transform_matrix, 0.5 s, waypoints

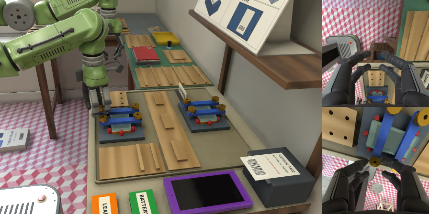R 439 -87 64, 0 0 -100, 32 -95 0, 31, tips 18 -23 147, 18 23 147, -18 24 147, -18 -24 147. L 500 217 121, 0 0 -100, 100 -4 0, 21, tips 19 19 147, 18 -18 146, -18 -18 146, -18 18 146. Base. Camera 461 -825 512, 21 83 -52, 98 -21 5
right matrix: 0.949 0.315 0.002 0.439 0.315 -0.949 -0.002 -0.087 0.001 0.003 -1.000 0.064; gripper: 0.031; thumb: 0.018 -0.023 0.147; index: 0.018 0.023 0.147; middle: -0.018 0.024 0.147; ring: -0.018 -0.024 0.147
left matrix: 0.039 0.999 0.004 0.500 0.999 -0.039 -0.001 0.217 -0.001 0.004 -1.000 0.121; gripper: 0.021; thumb: 0.019 0.019 0.147; index: 0.018 -0.018 0.146; middle: -0.018 -0.018 0.146; ring: -0.018 0.018 0.146
base: 0.000 0.000 0.000

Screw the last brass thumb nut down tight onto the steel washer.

right matrix: 0.950 0.313 0.002 0.439 0.313 -0.950 -0.002 -0.087 0.001 0.003 -1.000 0.064; gripper: 0.020; thumb: 0.018 -0.019 0.146; index: 0.018 0.019 0.147; middle: -0.018 0.012 0.147; ring: -0.018 -0.014 0.147
left matrix: 0.039 0.999 0.004 0.500 0.999 -0.039 0.000 0.217 0.000 0.004 -1.000 0.121
